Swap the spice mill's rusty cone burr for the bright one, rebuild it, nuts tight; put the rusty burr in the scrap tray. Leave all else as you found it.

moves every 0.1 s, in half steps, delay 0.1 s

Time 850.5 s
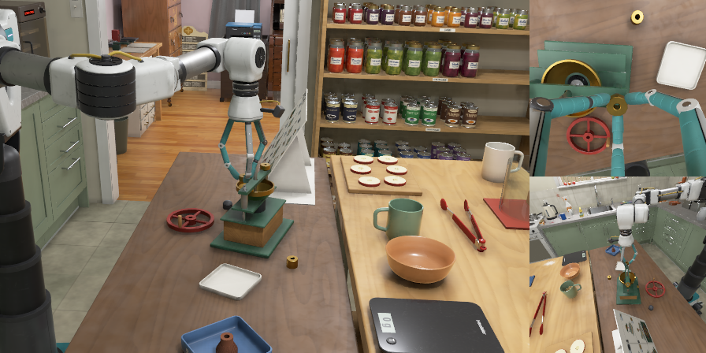C522 R488628569500600500427500431021t500483699i514508699m486509699e427558500

R498520502
R498516502
R498514502
hold
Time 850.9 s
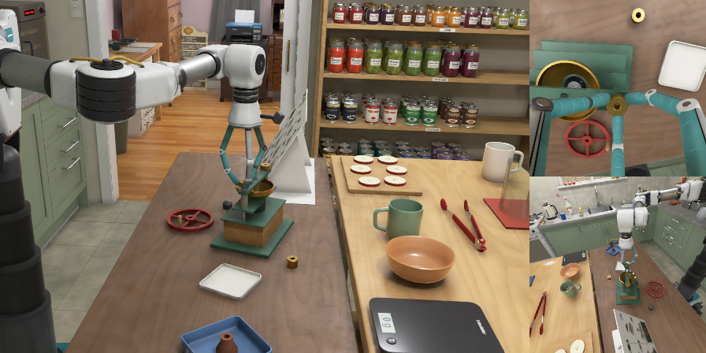C522 R489631569500600500427500431021t500483699i515508699m486509699e427560500

hold
R497500503
hold
hold
R497500503500546500500e500500500
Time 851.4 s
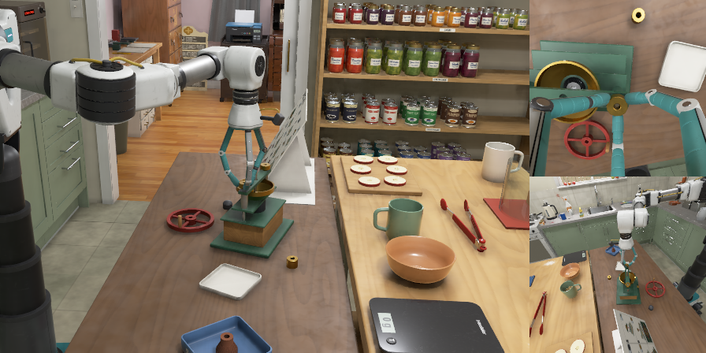C522 R489631569500600500427500431021t500483699i515508699m486508699e427560500

R497500503500594500500
R497500503500632500500t500515495m517485492
R498500502500644500500e498508498
R498500502500646500500
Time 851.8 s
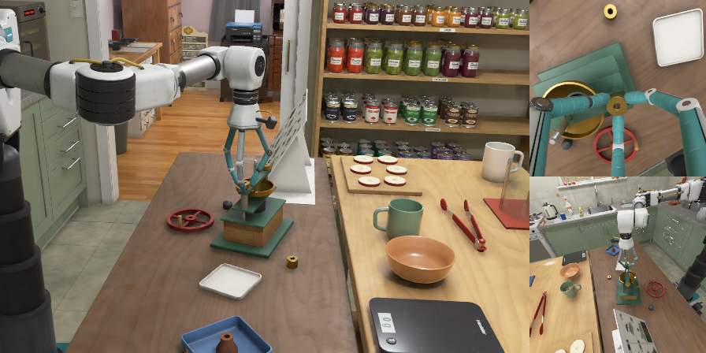C522 R488631569500600500400500498021t500482699i515507699m486509698e427561501

R498500500500648500500
R498500500500648500500
R498500500500648500500i481488492m516485492e498508498
R498500500500648500500
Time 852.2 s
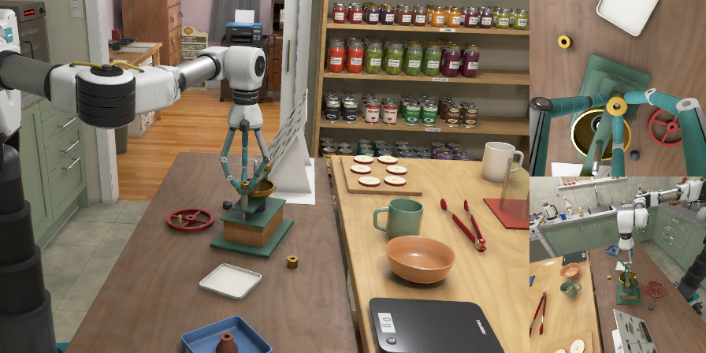C522 R488631569500600500425500566021t500482699i515507699m486508698e427563501

R498500500500648500500
R498500500500648500500
R498500498500646500500e498512498
R498500498500646500500
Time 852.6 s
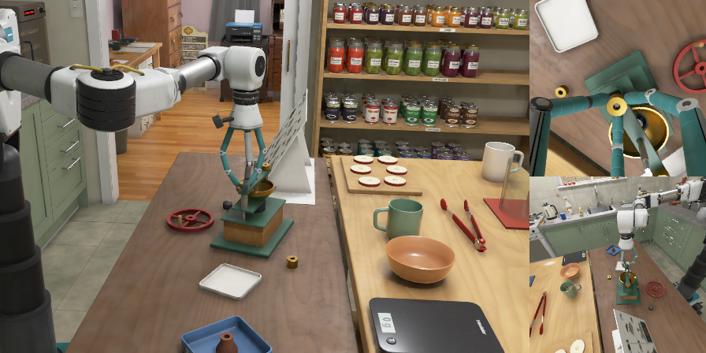C522 R489631569500600500502500600021t500482699i515507699m486508698e426564501

R496500499500646500500
R496500499500648500500m516484492e498512500
R496500499500648500500
R496500499500648500500
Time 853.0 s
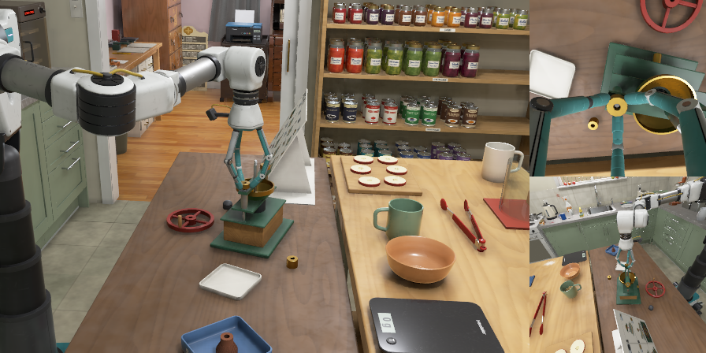C522 R489631569501600500577500564021t500483699i515508699m486508699e426566501

R496500499500648500500
R496500499500648500500e498514502
R494500501500648500500
R494500501500646500500
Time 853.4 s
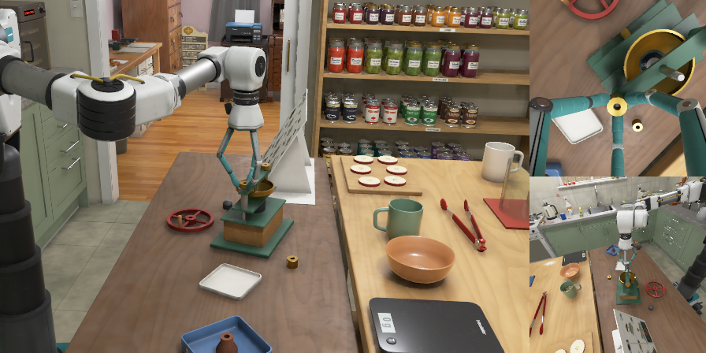C522 R489632569501600500599499483021t500483699i515508699m486508698e426569502

R494500501500646500500e499516504
R494500501500646502500
R494498501500648500500
R495498503500648500500e497518505
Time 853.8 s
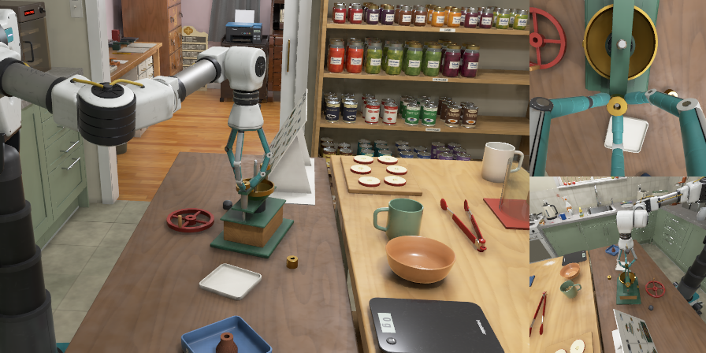C522 R489632568500600500543500409021t500482699i515507699m486508698e426571502

R495500503500640500500t500512497i486491495m512488495
R495498503500602500500t500504499i495497499m504496499
R497498503500558500500t500499500i501500500m499500500
Ri501501500m499501500
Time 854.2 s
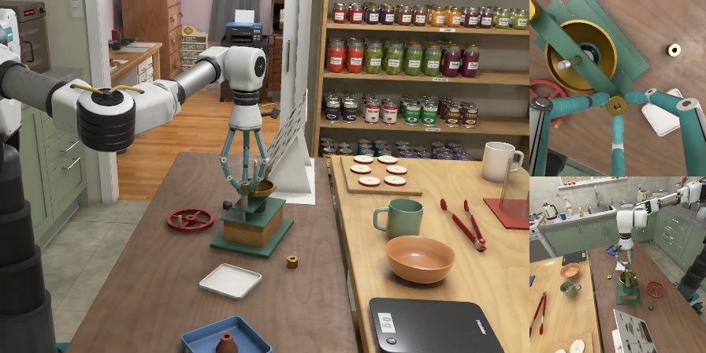C522 R489632568500600500488500401024t500481699i517508699m485509699e425574503

R497498503t500499500i501501500m498500500
Rt500498500i501501500m498500500
Rt500495500i504503500m495502500
Ri504503500
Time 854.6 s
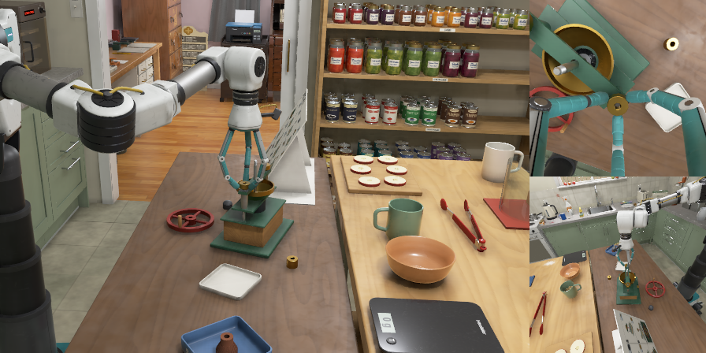C522 R488632569500600500487500401032t500477699i520510699m481511699e425574503

Ri503503500m496502500
R498496502500474500500t500499500
R498496502500428500500
R498496502500386500500e503482493
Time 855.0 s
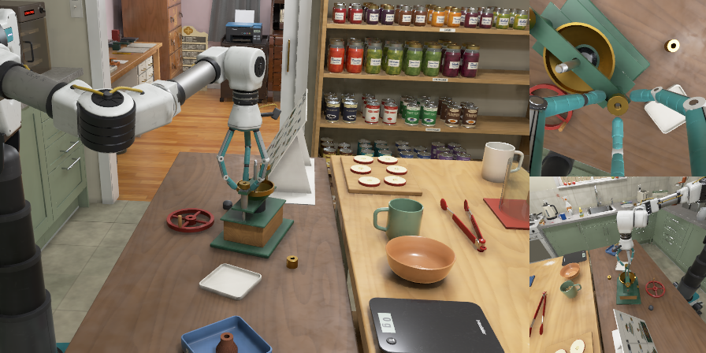C522 R488632569500600500502500400037t500475699i522513699m479512699e425574503

R498498502500364500500
R496498501500356500500
R496498501500354500500
R496496501500352500500e500480492
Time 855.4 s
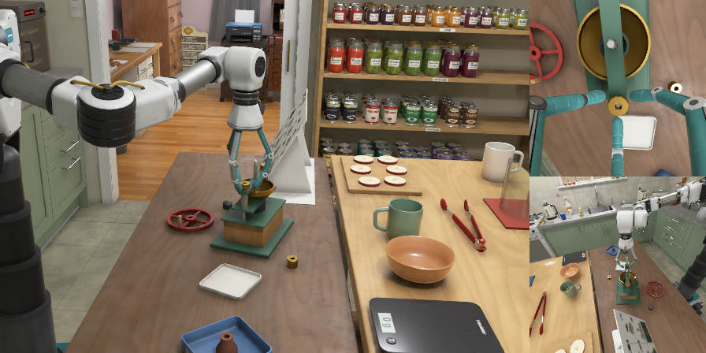C522 R488632569500600500581500441037t500475699i522513699m478512699e426571502

R498496502500352500500
R498496502500352500500
R498498502500352500500
R498498500500352500500e501484496
